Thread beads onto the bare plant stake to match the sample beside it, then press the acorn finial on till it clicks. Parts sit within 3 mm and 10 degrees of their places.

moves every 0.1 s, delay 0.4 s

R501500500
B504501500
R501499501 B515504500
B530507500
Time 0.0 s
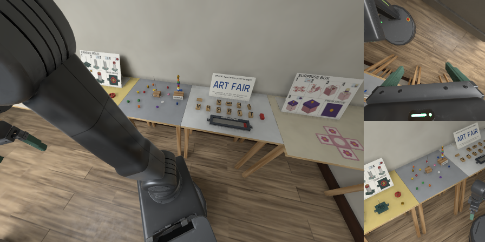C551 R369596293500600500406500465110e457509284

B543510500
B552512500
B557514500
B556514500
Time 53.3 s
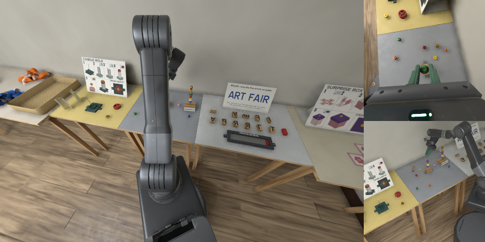C551 R466629441452587515529500596022e481530353

R499508499
R500507499
R500508499
R499511499
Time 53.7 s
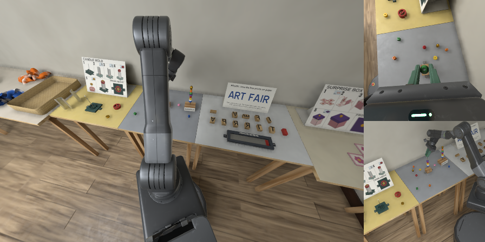C551 R465631442452587515529500596022e480531354

R499515499
R499519499
R499519499
R500514499
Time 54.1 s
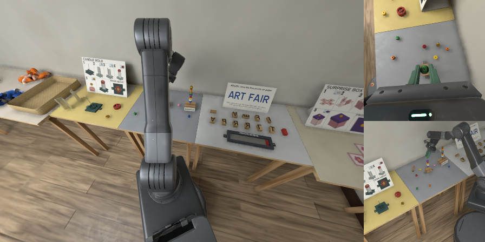C551 R465635442452587515529500596022e480532356

R500509499
R500505499500500500522
hold
hold
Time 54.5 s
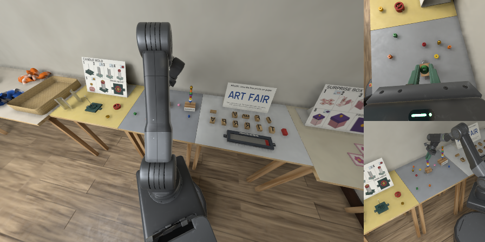C551 R465643442452586515529499596022e480535359

hold
hold
hold
hold
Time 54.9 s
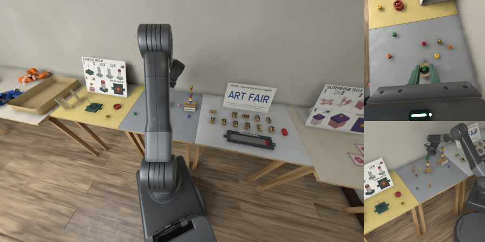C551 R466644442452586515529500596041e480536360

hold
R492496504499502499500
R484492511499504498500
R476489521499505496500
R473491529499507495500
R474500537498508495500
R478511541498508495500
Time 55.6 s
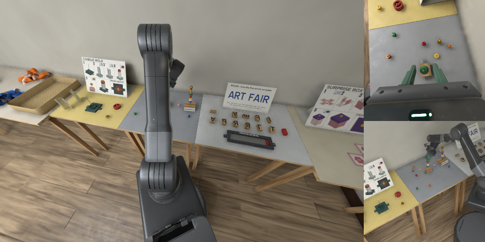C551 R463643443453587515531500595044e478536360

R484523540498508496500
R489531537499507496500
R494538533499506497500
R498541530499505497500
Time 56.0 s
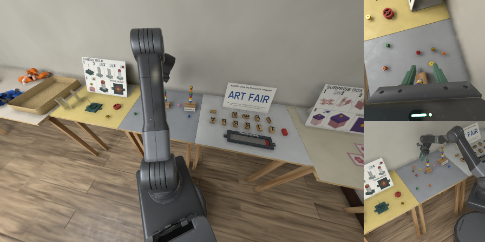C551 R453642457461591517540500592044e470545367

R501541526500504498500
R502538522500503498500
R503528516500502499500
R502519511500502499500
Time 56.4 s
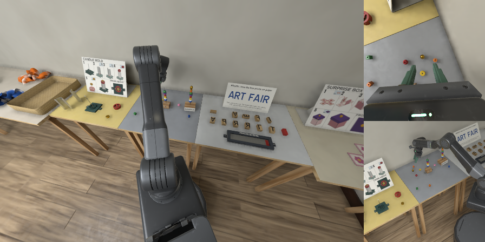C551 R449656473468593517549501587044e466564379

R502508505
hold
hold
hold
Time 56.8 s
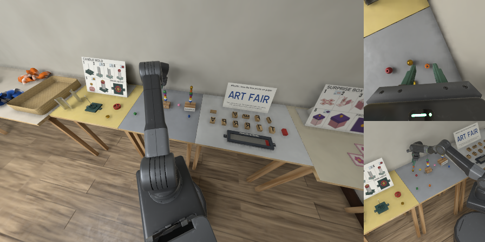C551 R449671481471594518552500585044e465579386

R499505498
R499511498
R499517498
R500519499
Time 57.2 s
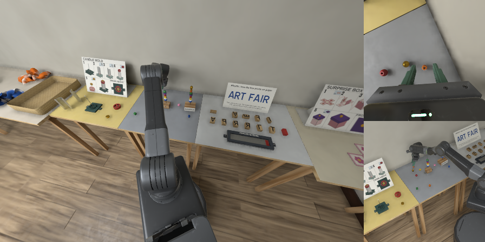C551 R450672482471594518553500585044e465579386

R500516499
R500511499
R500505499
hold
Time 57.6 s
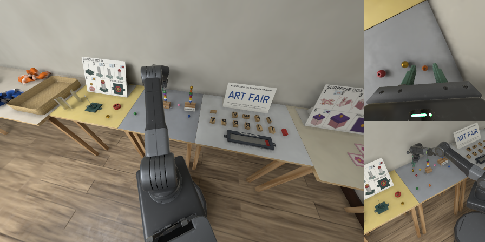C551 R449678482471594518553500585044e464583387

hold
R500499499500500500460
R500499499500500500460
R500499499501500500460
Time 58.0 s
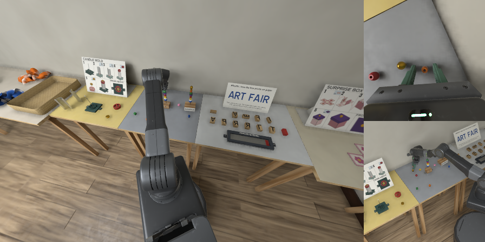C551 R450682482471594518553500585044e464585388

R499498499501500500466
hold
R500499498
hold
R500499499
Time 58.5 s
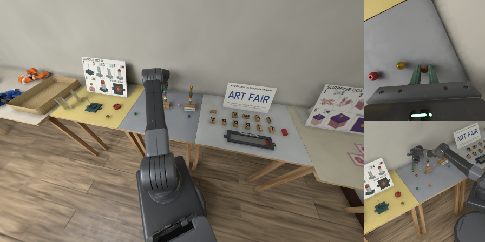C551 R450682482471594519553500585017e464585388

hold
hold
hold
hold
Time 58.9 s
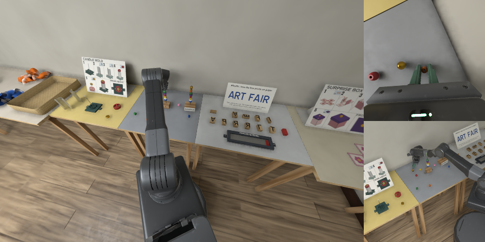C551 R450682482471594519553500585016e464585388

R500489498
R500478496
R501466490
R501460485
R502455479
R503455474
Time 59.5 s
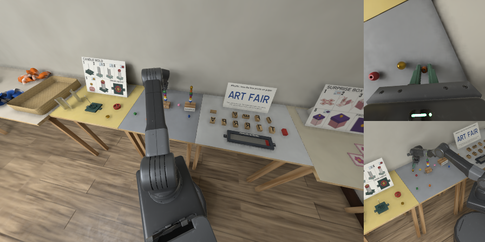C551 R450679482471594519553500585016e464581386

R505456471
R507458469
R510460466
R512462465
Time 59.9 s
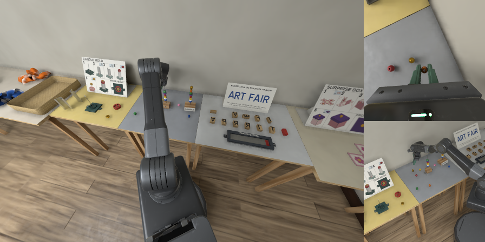C551 R450662475471594519553499585016e466563379

R515465464
R518468463
R520472465
R520477468
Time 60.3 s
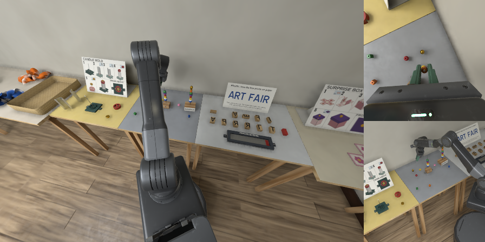C551 R454645462471594519553499585016e469544366

R517484476
R512490484
R506496492
hold
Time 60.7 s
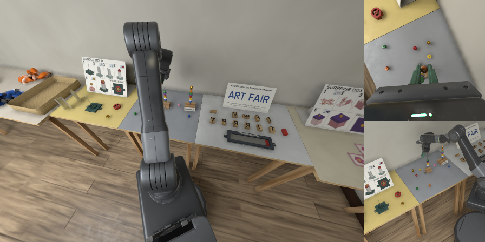C551 R462632447471594519553499585016e473531353

R500499499
hold
hold
R499501499
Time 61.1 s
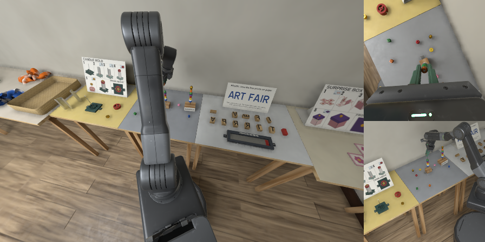C551 R466629442471594518553500585016e475528350

R499504499
R499507498
R500507498
R500507499
R500507499
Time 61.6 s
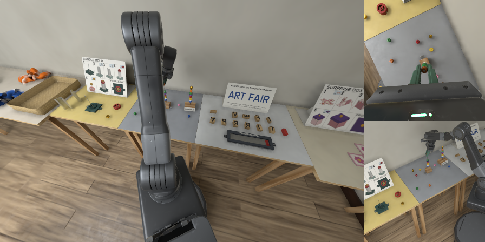C551 R466629442471594518553500585016e475528350

R500509499
R500510499
R500511499
R500511499
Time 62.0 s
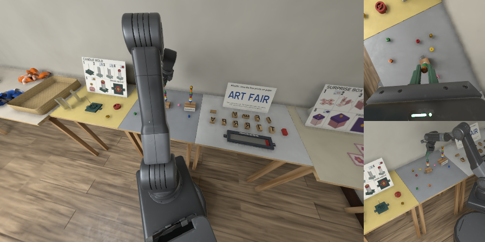C551 R466633442471594518553500585016e475529352

R500509499
R499505498500500500528
hold
hold
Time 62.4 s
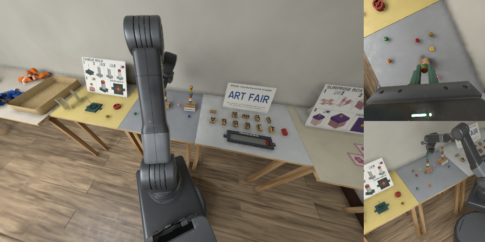C551 R466637442471594518553500585016e475531354

R500499499
hold
hold
hold
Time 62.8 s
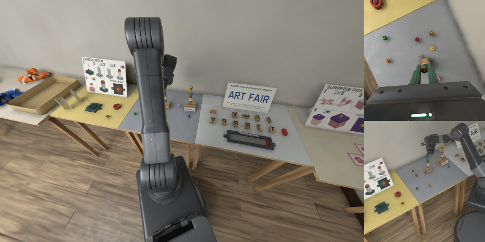C551 R466640442471594518553500585016e474531354

hold
R492500506
R482501515
R472505524
R467510530
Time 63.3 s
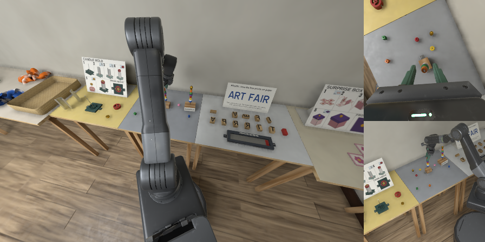C551 R466640442471594518553500585044e474531354

R466518533
R469527533
R473536530
R478541527
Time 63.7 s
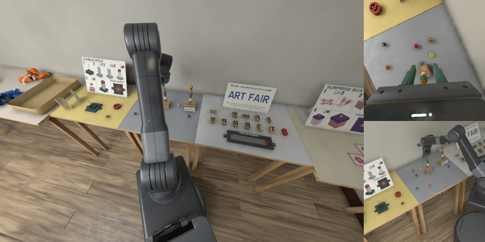C551 R456642451471594518553500585044e469538361

R482542523
R486540520
R490531515
R494521510
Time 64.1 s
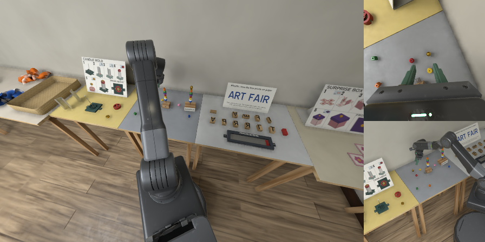C551 R444657465471594518553500585044e462554373

R497509504
hold
R500499499
hold
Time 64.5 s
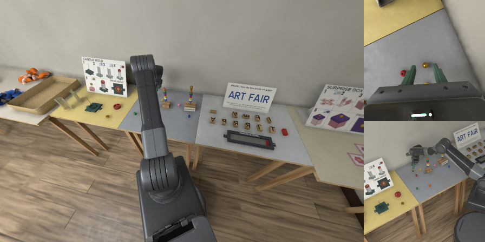C551 R439670472471594518553500585044e459568380

R500501499
R500505499
R499510499
R499516499
R499519499
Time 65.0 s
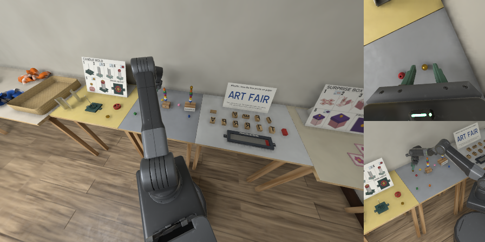C551 R439671472471594518553500585044e459569381

R500517499
R500511499
R500505499
R500501499
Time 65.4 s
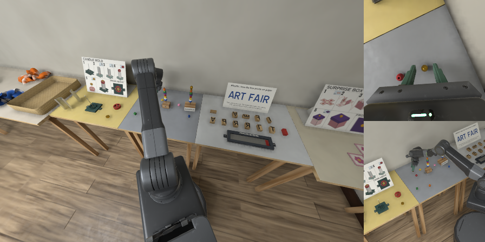C551 R439677472471594518553500585044e458573382

hold
R500499499500500500460
R500499499500500500460
R500499499500500500460
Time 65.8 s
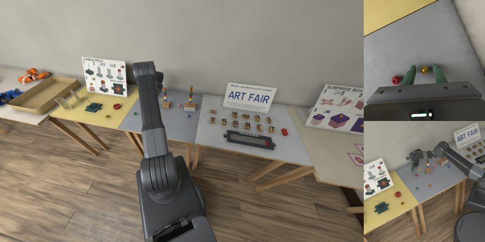C551 R439681472471594518553500585044e458575383

R500499499500500500460
hold
hold
hold
hold
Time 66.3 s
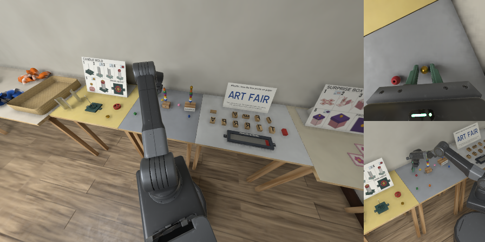C551 R439681472471594518553500585020e458575383

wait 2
R501489498
R501479496
R504467492
R506461488
R510456483
R513456479
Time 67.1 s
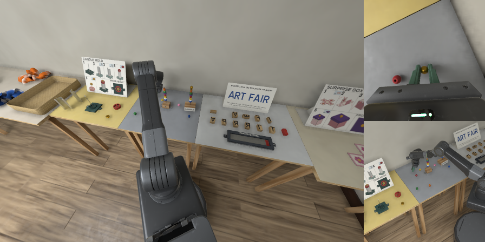C551 R439677472471594518553500585020e458572382

R516457477
R517458476
R519460474
R521462473
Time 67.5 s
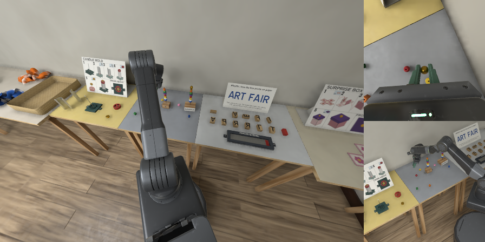C551 R443660465471594519553500585020e461556374

R524464473
R526466473
R527470475
R526476477
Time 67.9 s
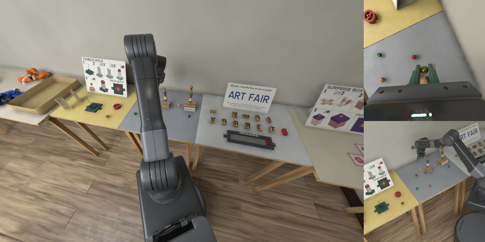C551 R452641454471594519553500585020e467541363

R520484482
R514490488
R507495494
hold
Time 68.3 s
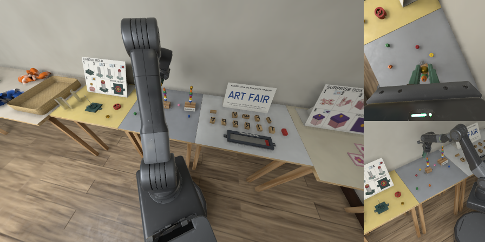C551 R462630445471594519553500585020e473530352

hold
R500499499
hold
R500501499
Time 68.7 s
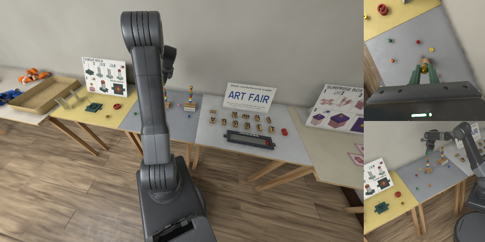C551 R466628442471594518553500585020e475528350

R499504499
R499506499
R499507499
R500507499
R500507499
R500507499
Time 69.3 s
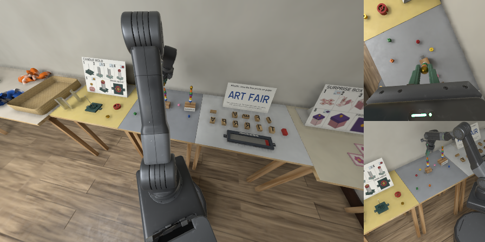C551 R466629442471594518553500585020e475528350

R500507499
R500506499
R500509499
R500510499
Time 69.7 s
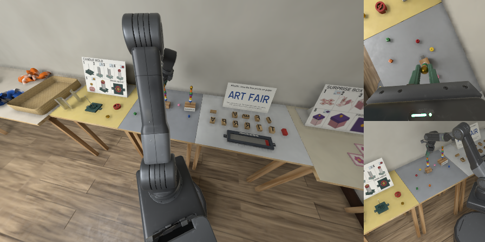C551 R466633442471594518553500585020e475529352

R500510499
hold
hold
hold
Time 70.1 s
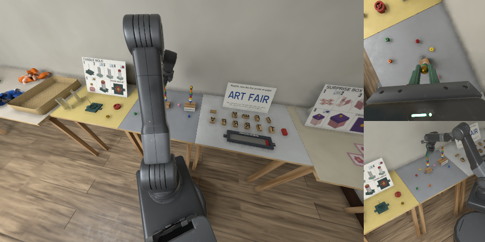C551 R466634442471594519553499585020e475529353

R500504499
R500499499
R500497499
R500496499
hold
